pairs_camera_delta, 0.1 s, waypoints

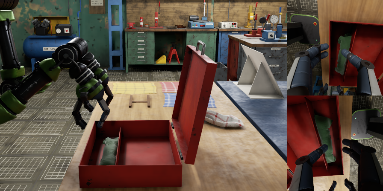R -173 93 1124, 1 96 27, -100 0 1, 36, tips 0 -27 146, 12 26 146, -12 26 146. L -177 46 1299, 0 96 26, 100 0 -1, 32, tips 0 25 145, 12 -25 146, -12 -25 146. Base. Camera 545, 0 -96 -27

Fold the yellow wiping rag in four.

R: position x=-24 y=-3 z=-17 rotation rx=-0.1 ry=-0.1 rz=+0.2 grip=+1 thumb thumb_x=+0 thumb_y=+0 thumb_z=+0 index index_x=+0 index_y=+1 index_z=+0 middle middle_x=+0 middle_y=+1 middle_z=+0 | L: position x=-18 y=-8 z=+1 rotation rx=+0.1 ry=-0.1 rz=+0.2 grip=+4 thumb thumb_x=+0 thumb_y=+2 thumb_z=+1 index index_x=+0 index_y=-2 index_z=+0 middle middle_x=+0 middle_y=-1 middle_z=+0 | base forward=+0 left=+1 turn_left=+0.0
